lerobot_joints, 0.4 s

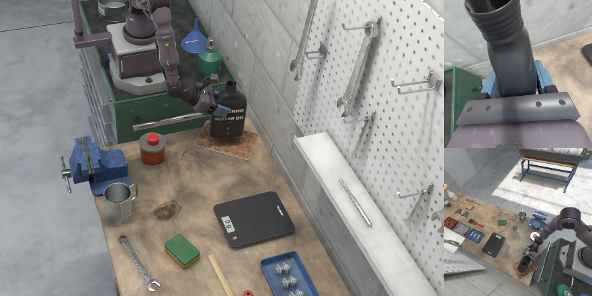R joints 3 53 8 121 -81 -55 5, 348 182 178, 17 87 -46, 98 -18 2, 56. Camera 1670 -395 1460, -64 28 -72, 34 94 7
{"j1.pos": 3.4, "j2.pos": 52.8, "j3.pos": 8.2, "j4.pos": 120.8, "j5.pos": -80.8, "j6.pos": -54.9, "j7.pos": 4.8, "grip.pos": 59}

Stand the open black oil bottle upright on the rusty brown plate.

{"j1.pos": 2.6, "j2.pos": 60.4, "j3.pos": 8.7, "j4.pos": 117.9, "j5.pos": -78.6, "j6.pos": -55.3, "j7.pos": -0.2, "grip.pos": 49}
